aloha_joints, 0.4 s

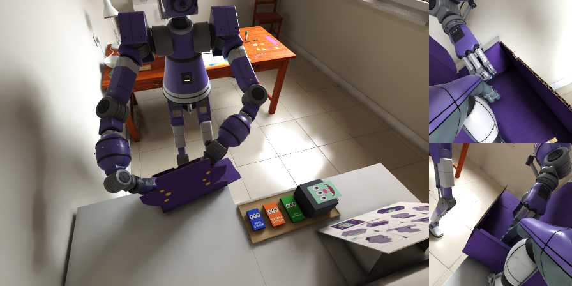R joints 69 28 -60 41 99 -79 -103, 506 -201 830, 0 0 -100, -22 97 0, 52, tips 15 21 124, 21 85 126, 4 91 126, -12 90 121. L joints 70 20 -85 71 80 -38 -31, 479 -37 815, 1 -1 -100, -28 96 -2, 96, tips 15 8 123, 21 -103 125, 4 -106 125, -13 -106 122. Torso joints 505. Base. Camera 979 -36 1644, -66 12 -75, 19 98 -1
[1.229, 0.350, -1.484, 1.235, 1.394, -0.666, -0.548, 1.00, 0.015, 0.008, 0.123, 0.021, -0.103, 0.125, 0.004, -0.106, 0.125, -0.013, -0.106, 0.122, 1.210, 0.489, -1.052, 0.714, 1.724, -1.382, -1.805, 0.54, 0.015, 0.021, 0.124, 0.021, 0.085, 0.126, 0.004, 0.091, 0.126, -0.012, 0.090, 0.121, 0.505, 0.000, 0.000, 0.000]

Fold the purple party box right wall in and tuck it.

[1.231, 0.303, -1.509, 1.158, 1.382, -0.699, -0.535, 1.00, 0.017, 0.007, 0.123, 0.021, -0.105, 0.124, -0.001, -0.113, 0.125, -0.013, -0.106, 0.121, 1.221, 0.478, -1.051, 0.682, 1.725, -1.391, -1.822, 0.45, 0.015, 0.024, 0.123, 0.021, 0.077, 0.125, 0.004, 0.088, 0.125, -0.012, 0.090, 0.121, 0.503, 0.000, 0.000, 0.000]
